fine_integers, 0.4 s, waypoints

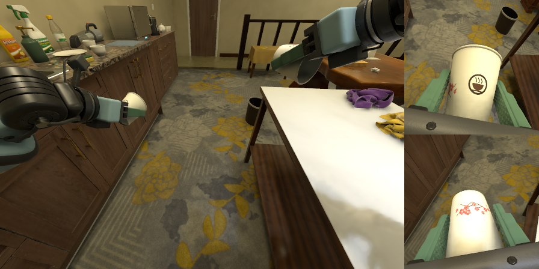R 585 -190 1073, 74 33 -58, 42 -91 2, 58. L 602 207 936, 78 -26 -57, -32 -95 0, 59. Base. Head 0 41. Camera 244 0 1159, 75 0 -66, 0 -100 0
58495,-19001,107344,-25821,-5805,-13328,5840,60228,20659,93627,26282,-4271,13697,5880,0,0,0,7,7189

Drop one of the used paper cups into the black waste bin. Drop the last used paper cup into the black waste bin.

58570,-19006,107321,-25823,-5800,-13324,5766,60299,20646,93580,26284,-4274,13683,5772,6099,501,-214,2,7192
